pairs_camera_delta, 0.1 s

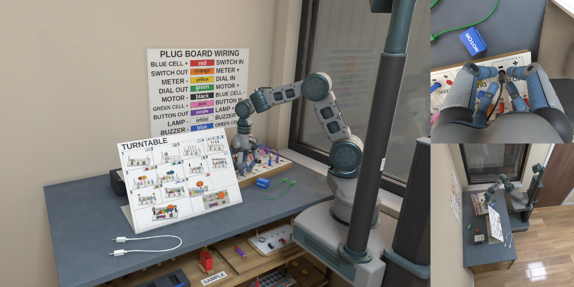R 118 104 1344, -2 94 33, -95 -11 28, 31, tips 0 -25 158, 25 0 157, 0 24 157, -25 0 157. Base. Camera 610, 2 -94 -33

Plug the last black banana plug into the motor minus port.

position x=+0 y=+0 z=+0 rotation rx=+0.1 ry=-0.1 rz=+0.1 grip=-9 thumb thumb_x=+0 thumb_y=+5 thumb_z=+0 index index_x=-5 index_y=+0 index_z=+0 middle middle_x=+0 middle_y=-5 middle_z=+0 ring ring_x=+5 ring_y=+0 ring_z=+0 | base forward=+0 left=+0 turn_left=+0.0
